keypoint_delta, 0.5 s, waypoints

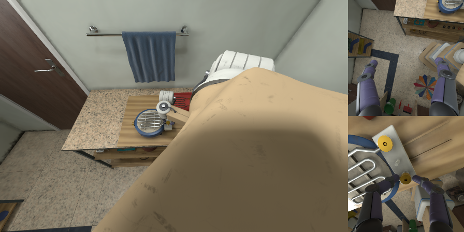R -28 663 407, 1 100 0, 90 -1 -43, 29, tips 0 -23 147, 0 22 147. L -360 197 -198, -25 90 35, 94 15 29, 126, tips 0 75 146, 0 -74 147. Base. Head -63 55. Camera 787, 1 82 57, 100 -2 0

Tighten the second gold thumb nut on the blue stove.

R500494500494499476504500524t500500500i500500500 L500500500 B500500500 E501500
